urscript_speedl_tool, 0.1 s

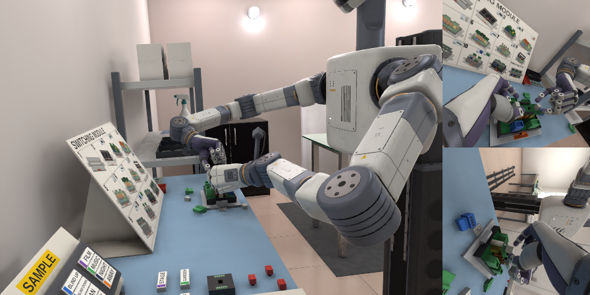R -32 264 1060, 14 62 -77, 99 -3 15, 10, tips 15 29 124, 15 65 126, 6 43 74, -10 41 64, -22 40 58. L -20 260 960, -17 36 92, 98 3 17, 11, tips 15 -28 125, 15 -65 125, 6 -43 74, -10 -40 66, -21 -39 60. Base. Camera 351, -1 18 98, 100 6 0

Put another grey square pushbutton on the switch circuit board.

speedl(in_tool([-0.045, 0.005, -0.045, -0.09, 0.04, -0.10]), a=5) # right
rq_move(227) # right
set_thumb([0.000, 0.000, 0.000]) # right
set_index([0.000, 0.000, 0.000]) # right
set_middle([0.000, 0.000, 0.000]) # right
set_ring([0.000, 0.000, 0.000]) # right
set_little([0.000, 0.000, 0.000]) # right
speedl(in_tool([0.007, 0.014, -0.019, 0.03, -0.14, -0.04]), a=5) # left
rq_move(227) # left
set_thumb([0.000, 0.000, 0.000]) # left
set_index([0.000, 0.000, 0.000]) # left
set_middle([0.000, 0.000, 0.000]) # left
set_ring([0.000, 0.000, 0.000]) # left
set_little([0.000, 0.000, 0.000]) # left
set_base([0.000, 0.000, 0.00])
